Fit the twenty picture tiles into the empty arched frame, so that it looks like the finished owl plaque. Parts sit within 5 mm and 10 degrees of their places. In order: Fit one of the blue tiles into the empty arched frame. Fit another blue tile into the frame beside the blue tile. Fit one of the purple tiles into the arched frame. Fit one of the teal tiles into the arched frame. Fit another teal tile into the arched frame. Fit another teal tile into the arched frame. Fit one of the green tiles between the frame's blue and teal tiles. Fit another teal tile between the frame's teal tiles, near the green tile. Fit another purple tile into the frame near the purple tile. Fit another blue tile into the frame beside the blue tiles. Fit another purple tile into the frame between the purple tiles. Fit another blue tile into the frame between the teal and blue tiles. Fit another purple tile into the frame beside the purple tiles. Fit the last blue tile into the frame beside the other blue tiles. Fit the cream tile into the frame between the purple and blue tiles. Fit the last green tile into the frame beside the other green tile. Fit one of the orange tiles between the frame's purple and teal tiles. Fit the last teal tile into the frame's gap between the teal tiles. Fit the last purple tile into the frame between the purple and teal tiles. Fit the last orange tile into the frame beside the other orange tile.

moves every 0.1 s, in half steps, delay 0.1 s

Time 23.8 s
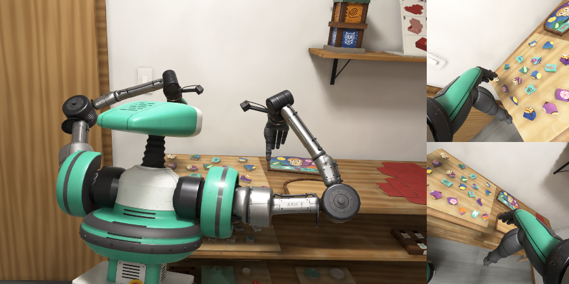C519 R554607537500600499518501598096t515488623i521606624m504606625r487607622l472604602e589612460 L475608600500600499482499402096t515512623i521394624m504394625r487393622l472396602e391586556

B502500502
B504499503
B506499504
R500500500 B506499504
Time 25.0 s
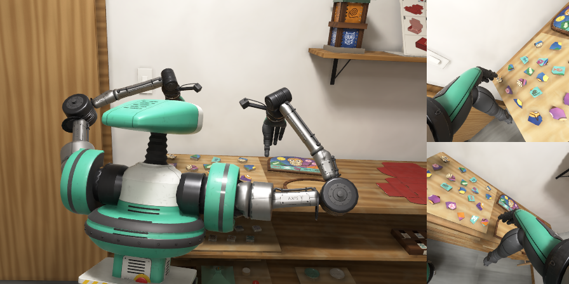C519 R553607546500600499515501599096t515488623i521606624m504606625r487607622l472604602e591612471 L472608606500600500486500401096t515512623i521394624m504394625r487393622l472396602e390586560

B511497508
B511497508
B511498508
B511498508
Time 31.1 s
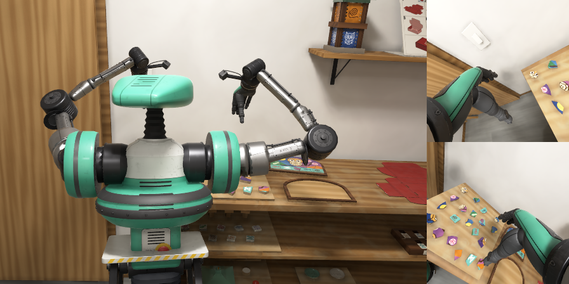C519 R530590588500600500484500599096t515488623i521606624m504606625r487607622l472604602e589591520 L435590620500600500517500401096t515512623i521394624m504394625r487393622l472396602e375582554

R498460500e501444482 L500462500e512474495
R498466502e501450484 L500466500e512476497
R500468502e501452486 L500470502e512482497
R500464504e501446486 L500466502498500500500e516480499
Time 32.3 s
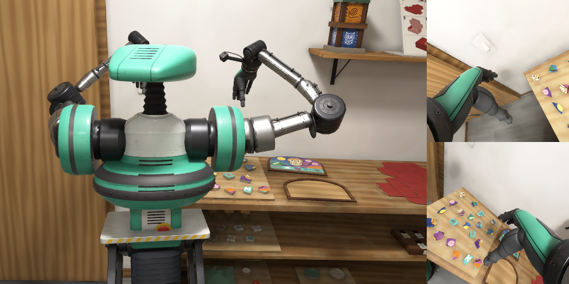C519 R530577589500600499484501599096t515488623i521606624m504606625r487607622l472604602e589566513 L434577621500600499517499401096t515512623i521394624m504394625r487393622l472396602e382575554

Rm500499500
Ri498500500m500485500r500492501l500499501
Ri496500500m500453485r500462496l502480507
Ri495500500m501445465r502437471l505448498
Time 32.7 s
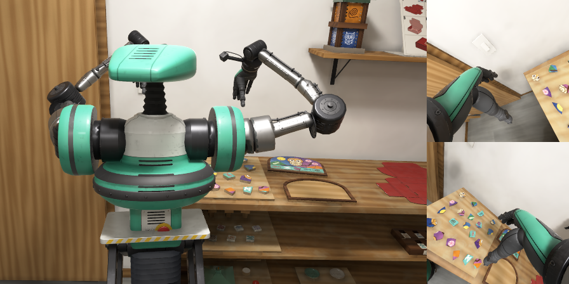C519 R530576589500600499484501599096t515488623i520606624m504596625r487601622l472603603e589566513 L435577621500600499517499401096t515512623i521394624m504394625r487393622l472396602e382575554

Rm502459453r502447450l507438471
Ri498500500m502483465r502474452l505459452
Rr501496473l502487464
Rm501499495l500500483
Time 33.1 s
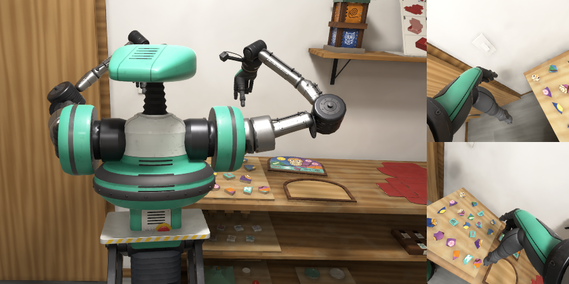C519 R530576589500600499484501599072t515488623i516605624m506544577r490540572l479537569e589566513 L435577621500600499517499401096t515512623i521394624m504394625r487393622l472396602e382575554

Rr500501497
R496504502500498500500t500505501i500495501r500500499l501501497 L496500498
R490512507500492500500t500511501i500489501 L490500493
R475534517500480500500t500512501i500488501 L471502484e465492482
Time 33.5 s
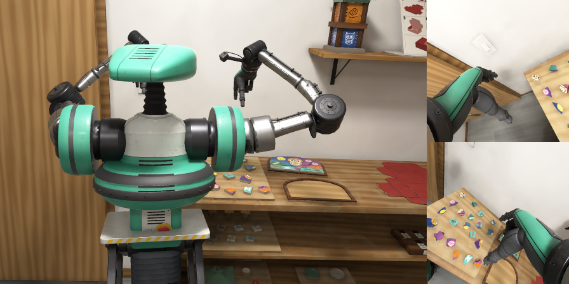C519 R530577589500600499483501599067t515491624i515602625m507544575r490540566l479539561e589566514 L434577621500600499517499401096t515512623i521394624m504394625r487393622l472396602e382575554

R456560531500466502500t500513500i500487500l500500499 L446506471e434488464
R440582539500456502500t500512500i500487500 L424508460e417494451
R432594542502450502500t500504500i500495500m500500499 L411512451e417512447
R430596540502448500500t500516499i500484499m500500497r500500498l500500498 L407510449e421520442
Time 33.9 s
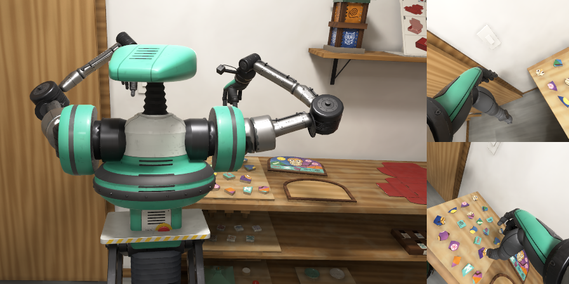C519 R520590596500600499459501591043t515507624i516585625m507544575r490540566l479539560e589568518 L423579614500600500517500401096t515512623i521394624m504394625r487393622l472396602e370574548

R430598536502446502500t500505500i500497500m499500500r500501500l501500500 L407512449500500500500e424522436
R428598534502446502500t500511499i500489499m500500499r500500499l500500499 L407512449e430524432
R428596532504446504500t500497500i500505500m500500501r500500501l500500501 L407510449
R425598526502446502500 L407512449
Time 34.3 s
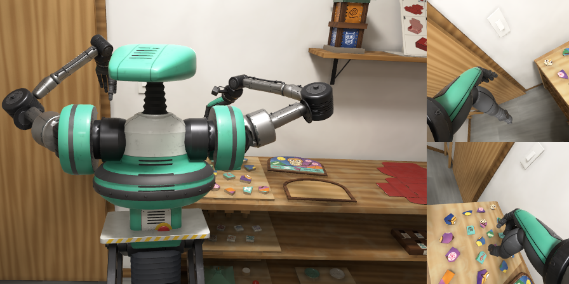C519 R506610603500600499428501569028t515517624i515575625m506544573r490540565l479539559e584560526 L404581604500600500517500401096t515512623i521394624m504394625r487393622l472396602e355578535

R425598524502448502500 L407512451
R423598522502448502500 L407510451500500500500
R423600518502446504500 L407512449
R421598515502446504500 L409510449
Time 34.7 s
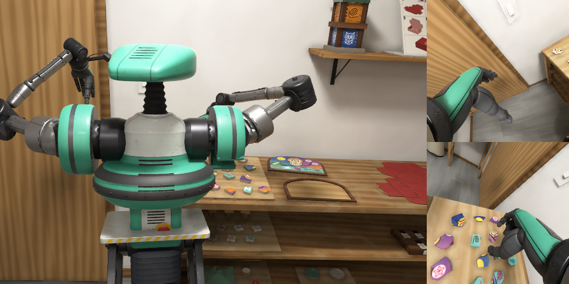C519 R490630608500600499407500538035t515512624i515581625m506544574r490540566l478539560e574558544 L384584593500600501517501401096t515512623i521394624m504394625r487393622l472396602e343583518

R420594511502448504500 L409510449
R422582506504450502500 L409510451
R428566504504452502500 L413512453
R440544501502460502500 L430508460
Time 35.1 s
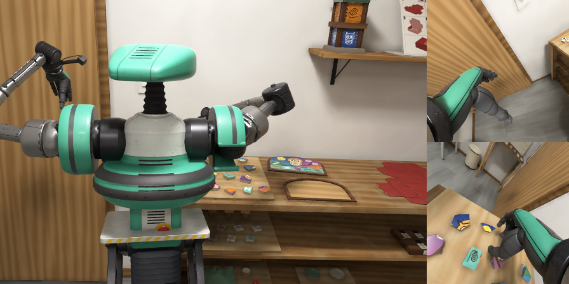C519 R474648609499600500400499502035t515512624i515581625m506544574r490540566l478539560e561567562 L366586583500600500517500401096t515512623i521394624m504394625r487393622l472396602e337584497

R458526498500474502500 L450504471
R476512497500486502500 L471502484
R490508499502494502500
L498500498
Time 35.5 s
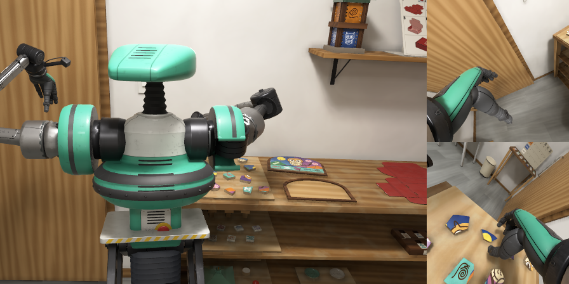C519 R466654609498600500401498485035t515512624i515581625m506544574r490540566l478539560e553574569 L356587578500600500517500401096t515512623i521394624m504394625r487393622l472396602e337583485

hold
R500498502500500500500
hold
R500500500
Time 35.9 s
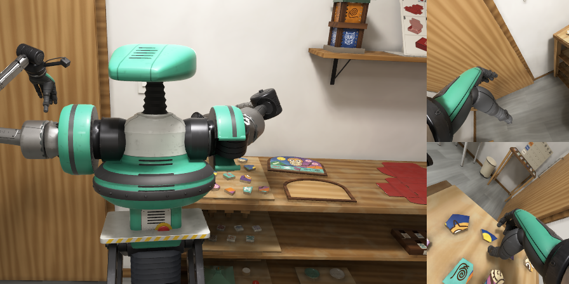C519 R466654609498600500401498484035t515512624i515581625m506544574r490540566l478539560e552574570 L356588578500600500517500401096t515512623i521394624m504394625r487393622l472396602e337583484

hold
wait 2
R500500498500500498500
R500502494498500496500
R499504490498498496500
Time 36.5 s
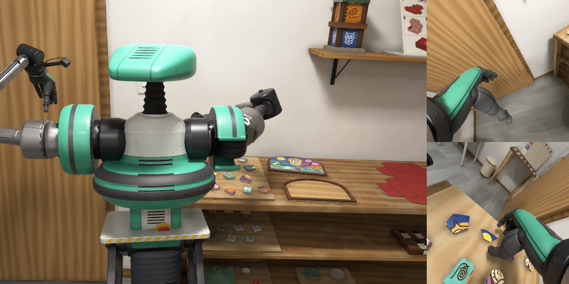C519 R466654609498600500401498484035t515512624i515581625m506544574r490540566l478539560e552574570 L356588578500600500517500401096t515512623i521394624m504394625r487393622l472396602e337583484

R500508492
R500510498
R502512500
R500512500
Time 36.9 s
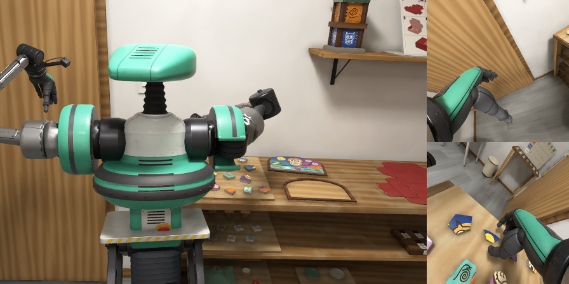C519 R466656608500600499401500484035t515512624i515581625m506544574r490540566l478539560e551575570 L356588578500600500517500401096t515512623i521394624m504394625r487393622l472396602e337583484

R500512500
R500512500
R502512500
R500512500
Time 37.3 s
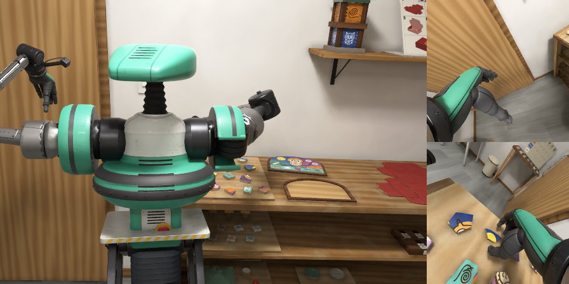C519 R466659608500600499401500484035t515512624i515581625m506544574r490540566l478539560e551576571 L356588578500600500517500401096t515512623i521394624m504394625r487393622l472396602e337583484

R500510500
R500510498
R502508500
R500506500
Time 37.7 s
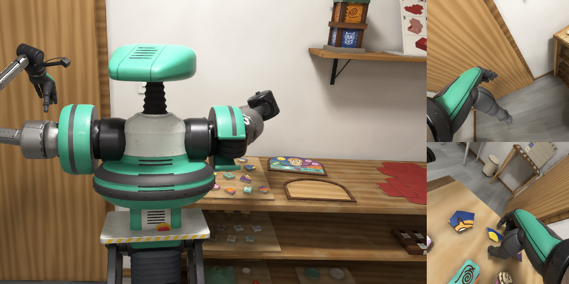C519 R466661608500600499401500484035t515512624i515581625m506544574r490540566l478539560e550576571 L356588578500600500517500401096t515512623i521394624m504394625r487393622l472396602e337583484

R500506500
R500506500
R500506500
R500506500
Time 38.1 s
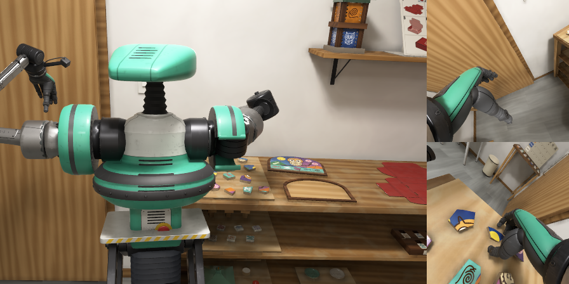C519 R466662608500600499401500484035t515512624i515581625m506544574r490540566l478539560e550576571 L356588578500600500517500401096t515512623i521394624m504394625r487393622l472396602e337583484

R500506498
R500500500
hold
Ri500501501
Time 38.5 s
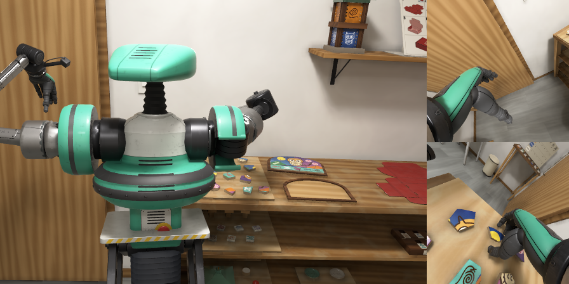C519 R466663608500600499401500484036t515512624i515581625m506544574r490540566l478539560e549576571 L356587578500600500517500401096t515512623i521394624m504394625r487393622l472396602e337582484

Ri499501501
hold
hold
hold
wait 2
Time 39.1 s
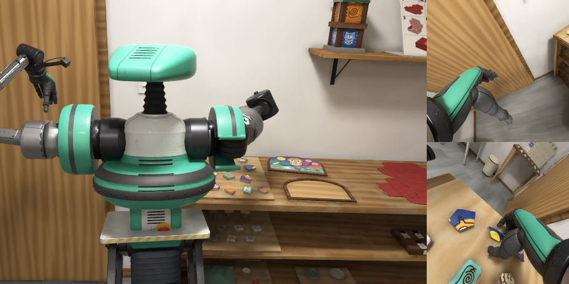C519 R466663608499600499401499484036t515512624i515581626m506544574r490540566l478539560e549576571 L356587578500600500517500401096t515512623i521394624m504394625r487393622l472396602e337583484

R500498500t500502501i500499500e496490500
R500496500500500502500t500508500i501493499
Rt500512500i501488499
Rt500511500i500488500
Rt500510500i500489500
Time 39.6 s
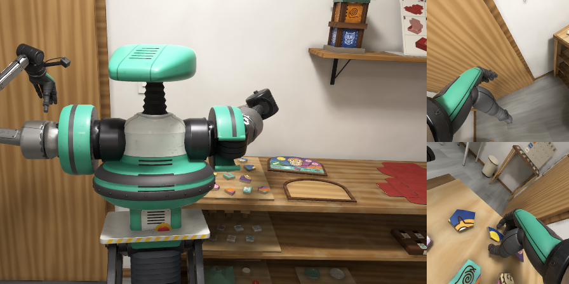C519 R466662608498600499401498484026t515519624i515575625m506544574r490540566l478539560e549576571 L356588578500600500517500401096t515512623i521394624m504394625r487393622l472396602e337583485

Rt500510500i500489500
Rt500510500i500495500
R500496500t500500499i500499500
R500484500t500503498i501495498m500500499r500500499l500500499
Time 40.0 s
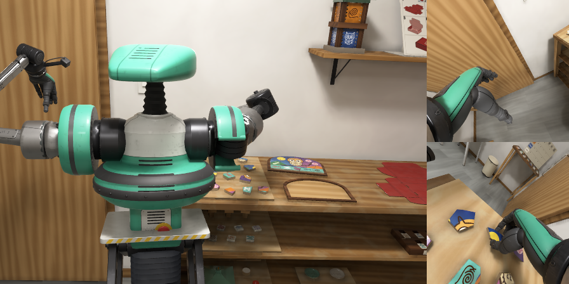C519 R466662608498600499401498484011t515528625i515565626m506544574r490540566l478539560e549575571 L356587578500600500517500401096t515512623i521394624m504394625r487393622l472396602e337583485

R502468500498502500500t500506497i501490497m500500497r500500497l501500497
R514452499500504500500i501492498
R532446498500510500500t501509498m500500497r500500497l501501497
R570458496500520500500i501493498m500500497r500500497l501501498
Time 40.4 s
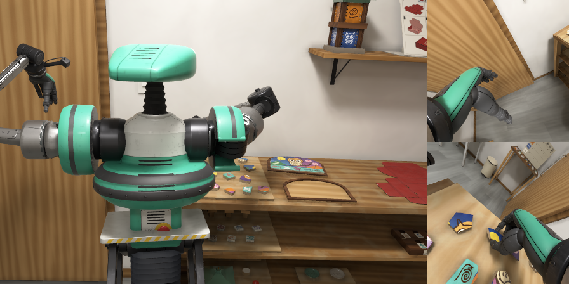C519 R467657608499600499401498485011t515528624i515564625m506544572r490540564l479539557e551573570 L356588578500600500517500401096t515512623i521394624m504394625r487393622l472396602e337583485

R606478496500528500500m500500497l500500498
R632494495500534500500i501492498m500500497r500500497l500500498e594492423
R640498494500536500500e589500415
R640498494498538500500m500500497r500501497l500501498
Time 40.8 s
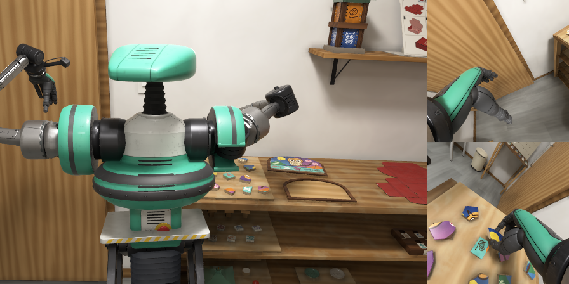C519 R486651608498600500400498503011t515528624i515564625m507544568r490540561l479540555e567569558 L356588578500600500517500401096t515512623i521394624m504394625r487393622l472396602e337583485

R640498496498538498500
R640500496500538498500m500500497r500501498l500501498
R640500494500538498500
R640500494500538498500
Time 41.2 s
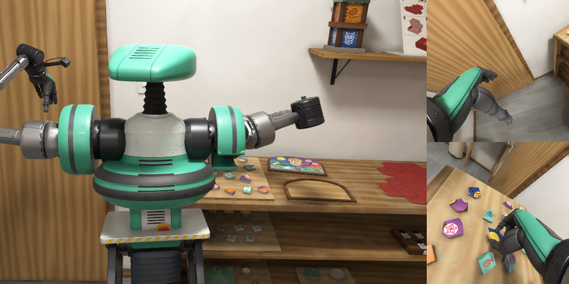C519 R515651607498600500405498530011t515528624i515564625m507544565r490541558l478541552e584575538 L356588578500600500517500401096t515512623i521394624m504394625r487393622l472396602e337583484

R638500496498538498500m500501499r499501499l500501499e526628398
R640502496498538498500e507612411
R646502496498538498500
R646500494498538496500r500502499
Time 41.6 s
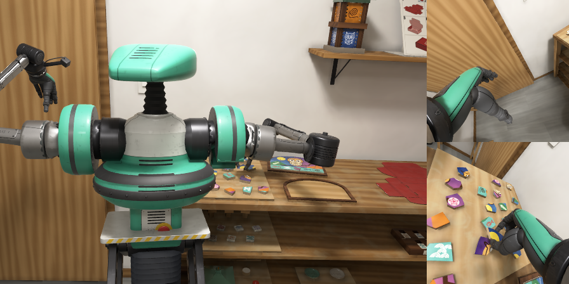C519 R543651607497600501416497554011t515528624i515564625m507545563r490542557l478542551e591599516 L356587578500600500517500401096t515512623i521394624m504394625r487393622l472396602e337582484

R646500496500538496500
R646502496500538498500e494524466
R644508494500538498500e497512478
R634514494498536498500
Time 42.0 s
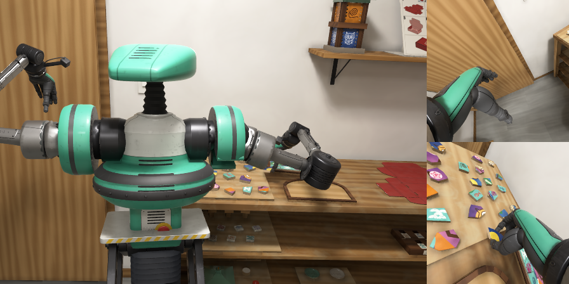C519 R572651606498600502433497574011t515528624i515564625m507545563r490543556l478542551e589609506 L356588578500600500517500401096t515512623i521394624m504394625r487393622l472396602e337583484

R618518495498532498500
R590518497500524498500
R560516499500516496500
R530512498
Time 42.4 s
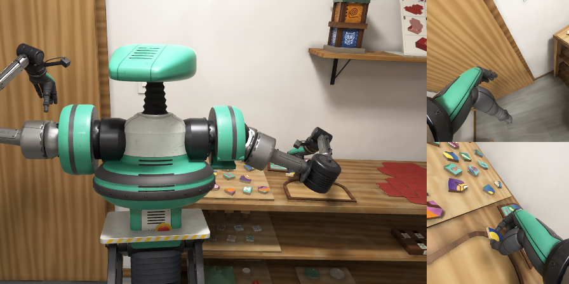C519 R595654605498600502451497587011t515528624i515564625m507545563r490543556l478542551e588611504 L356587578500600500517500401096t515512623i521394624m504394625r487393622l472396602e337583484

R512506499
R502504500
hold
hold
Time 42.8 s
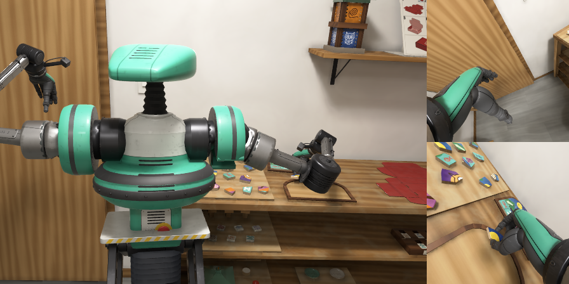C519 R599657605499600501454498589011t515528624i515564625m507545563r490543556l478542551e588611505 L356587578500600500517500401096t515512623i521394624m504394625r487393622l472396602e337583484

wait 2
R500504498500502502500
R500510498
R500516498
R500518500
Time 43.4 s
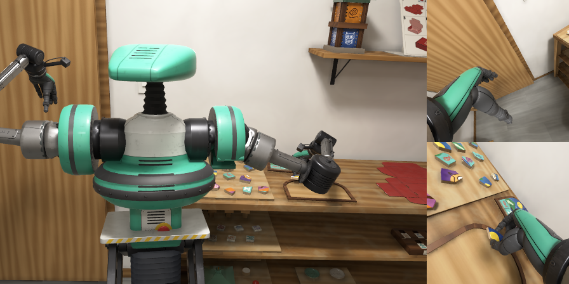C519 R599658605498600502455498589011t515528624i515564625m507545563r490543556l478542551e588611504 L356587578500600500517500401096t515512623i521394624m504394625r487393622l472396602e337583484

R498514500
R496508502
R496502502
hold
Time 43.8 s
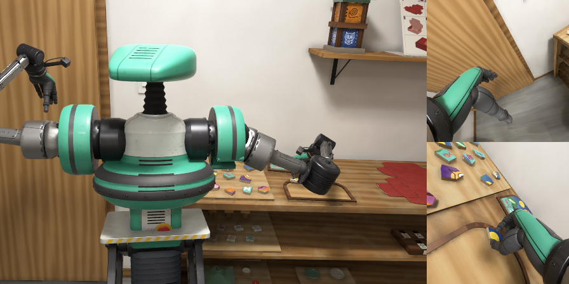C519 R598661605498600502455498589011t515528624i515564625m507545563r490543556l478542551e588612505 L356587578500600500517500401096t515512623i521394624m504394625r487393622l472396602e337583484

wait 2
R500500500t500504499i500496499
R500502500t500501500i500499500
Rt500499500i500501500
Rt500498500i500502500
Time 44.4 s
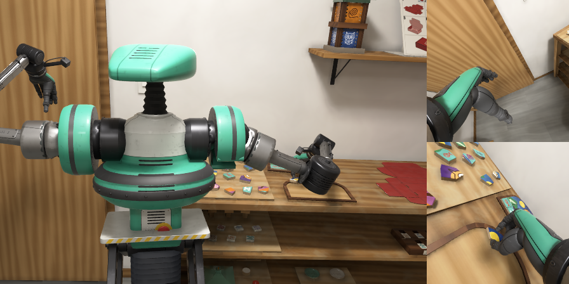C519 R598661605498600502455498589012t515528624i515565625m507545563r490543556l478542551e588612505 L356587578500600500517500401096t515512623i521394624m504394625r487393622l472396602e337583484

R500496500t500498500i500502500
R500494500t500497500i500503500
R500488500t500498500i500504500m500500502r500499502l500499501e504488498
R500482498i500503500m500498507r500498506l501498505e504490498
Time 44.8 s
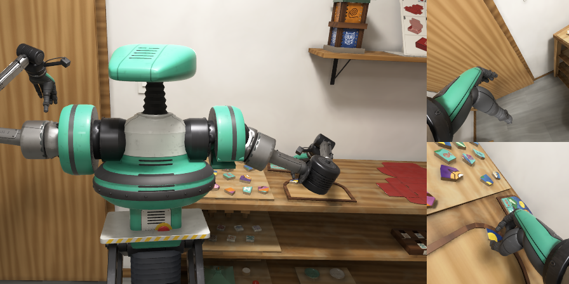C519 R598660605498600502455498589016t515525624i515567626m507545563r490543556l478542551e588612505 L356587578500600500517500401096t515512623i521394624m504394625r487393622l472396602e337583484

R500478498m500498508r500499504l500498504
R500480500m500499507r500497504l501498505
R500486500m500500502r500498504l501499504
Rm499500502l501499504
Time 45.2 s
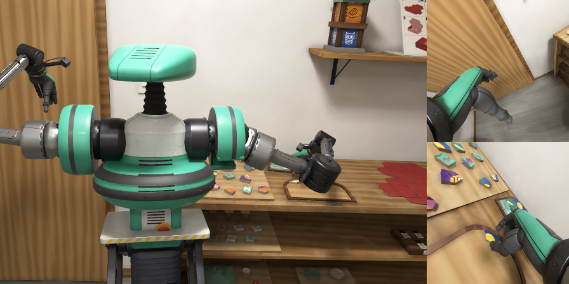C519 R598657605498600502455498589018t515524624i515570626m507543571r490541561l478540555e589610504 L356588578500600500517500401096t515512623i521394624m504394625r487393622l472396602e337583485

R500498500m499500502l500500502
Rr500500502l500500501
hold
Rr500501501
R498498500t500497501i500502500r500501501
R490492507t500491501i500508500
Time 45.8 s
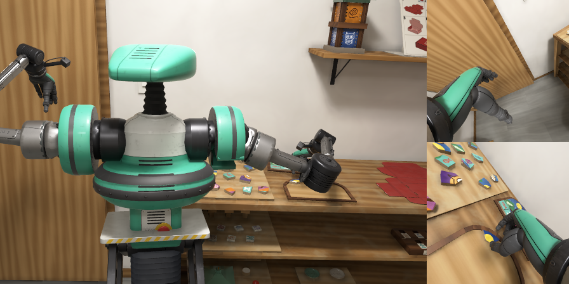C519 R598656605498600502455498589018t515524624i515571626m506543573r490540565l479539559e589610505 L356587578500600500517500401096t515512623i521394624m504394625r487393622l472396602e337583485

R477484515t500486500i500513500
R446478535500498500500t500483500i500516500
R419476553500496500500t500485500i500514500
R400480566500496500500t500491500
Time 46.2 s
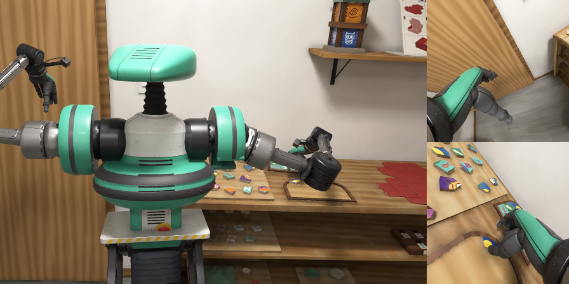C519 R593653609498600501454498589038t515511625i515583626m506543574r490540566l479539559e589608507 L356587578500600500517500401096t515512623i521394624m504394625r487393622l472396602e337583485

R392488570502496500500e509434560
R390498570502496500500
R394508566502496502500
R405514561502496502500e478378599
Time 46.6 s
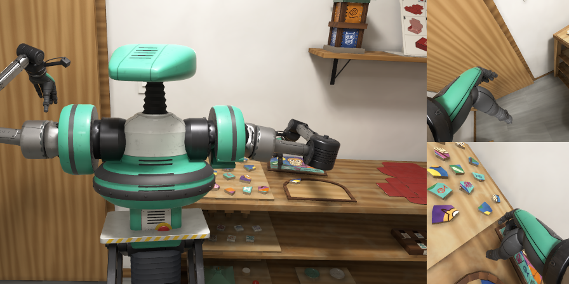C519 R571651622499600501451499587051t515502625i515592626m506543574r490540566l479539559e591595519 L356587578500600500517500401096t515512623i521394624m504394625r487393622l472396602e337582484

R415520557e463404594
R434524544500498500500
R456522529
R479514515
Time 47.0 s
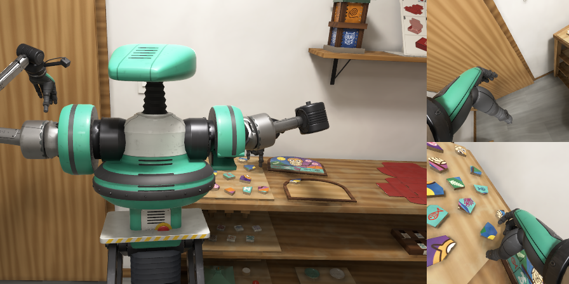C519 R554655633499600501449499586051t515502625i515592626m506543574r490540566l479539559e584575537 L356588578500600500517500401096t515512623i521394624m504394625r487393622l472396602e337582484

R492508506502500502500
R500504500
hold
R500500500
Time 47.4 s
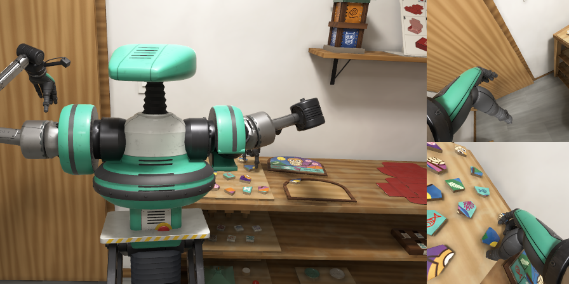C519 R551657635498600501449498586051t515502625i515592626m506543574r490540566l479539559e582575541 L356587578500600500517500401096t515512623i521394624m504394625r487393622l472396602e337582484

hold
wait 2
R498516498t500504500i500496500
R496532498500498498500t500510500i500490500
R498528498t500510500i500490500
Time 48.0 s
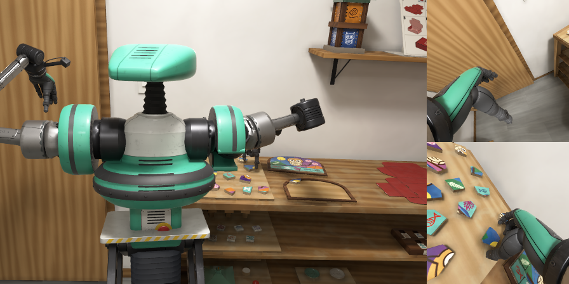C519 R551658635498600501449498586050t515502625i515591626m506543574r490540566l479539559e582575541 L356587578500600500517500401096t515512623i521394624m504394625r487393622l472396602e337582484

R500512500t500510500i500490500
Rt500509500i500489500
Rt500509500i500488500
Rt500509500i500494500
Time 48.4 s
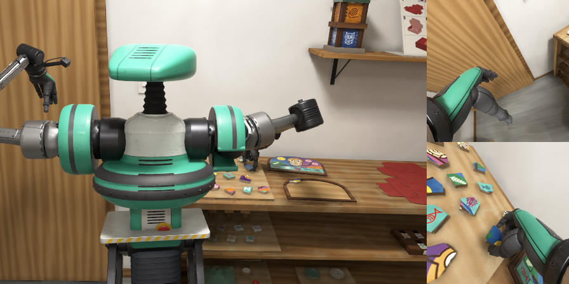C519 R550662635499600501448498586031t515515625i515578626m506543574r490540566l479539559e582576542 L356588578500600500517500401096t515512623i521394624m504394625r487393622l472396602e337582484

R500498500t500499499i500497499
R500484500t501503499i501492498m500500499r500500498l500500499
R502468498t501506499i501489498m501500497r500500497l501500497
R508450492502494500500t501508499i500492499
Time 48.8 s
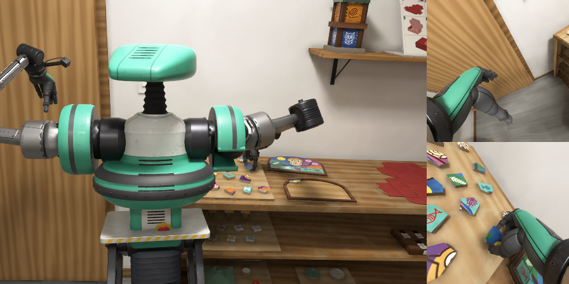C519 R550661635499600501448499586028t515516624i515573625m506543573r490540566l478539559e582576542 L356588578500600500517500401096t515512623i521394624m504394625r487393622l472396602e337582484

R519446479500486500500t501510499i501492499m500500497r500500497l501501497
R547460453500468500500i501492499m500500497r500500497l501501497
R572480430498452500500m500500497
R589496415498440500500m500500497r500500497l500500498
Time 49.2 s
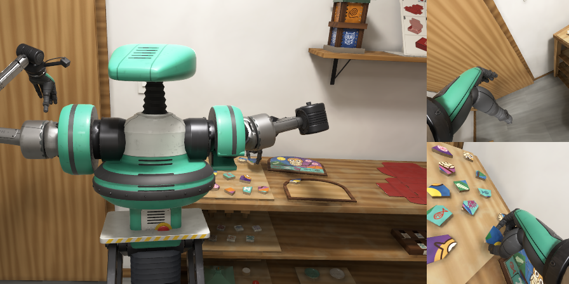C519 R555652631499600502440498580027t515516624i515573626m506543569r490540562l479540555e586578534 L356588578500600500517500401096t515512623i521394624m504394625r487393622l472396602e337582484

R593500409498436500500
R595504406498434500500m500500497r500501497l500500498
R593508407498434500500
R589514413498438500500
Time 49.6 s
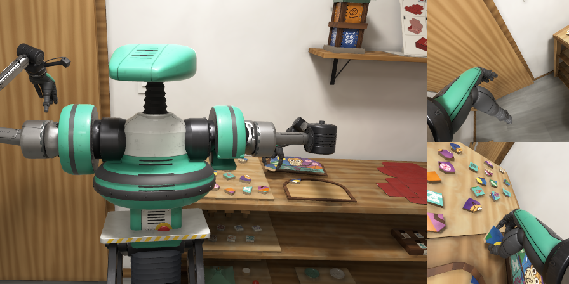C519 R574651613498600501412498547027t515516624i515573626m506543566r490540559l479540553e590589523 L356587578500600500517500401096t515512623i521394624m504394625r487393622l472396602e337582484

R580518423498446500500m500501498r499501498l500501499
R559520443498460500500
R538518462498474500500
R519514479498486498500m500501499r500502499l500501499
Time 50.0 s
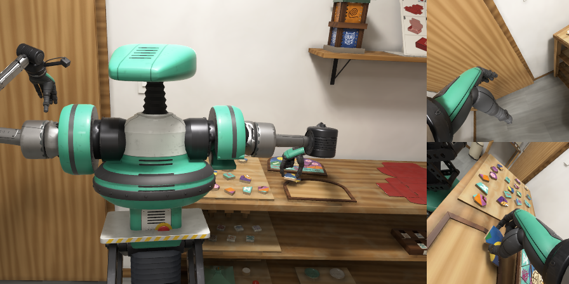C519 R589655598497600501401497512027t515516624i515573626m506544563r490542556l479541551e591591522 L356587578500600500517500401096t515512623i521394624m504394625r487393622l472396602e337582484

R508508492498494498500
R502504498
hold
hold
